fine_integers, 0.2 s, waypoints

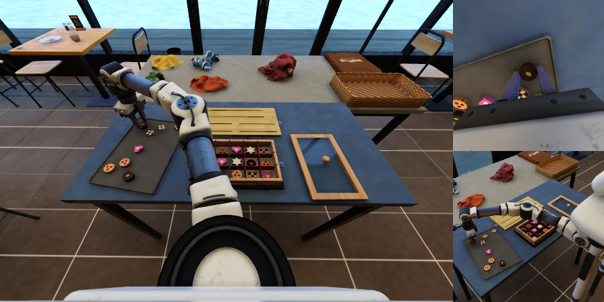R 803 386 14, 1 -1 -100, 97 -26 1, 36. Base. Head 0 52. Camera 245 0 511, 62 0 -78, 0 -100 0
80281,38586,1359,24892,19045,17,3554,0,0,0,2,9005

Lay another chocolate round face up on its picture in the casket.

80278,38588,1349,24879,19015,-17,3172,-1,-1,2,-78,9002
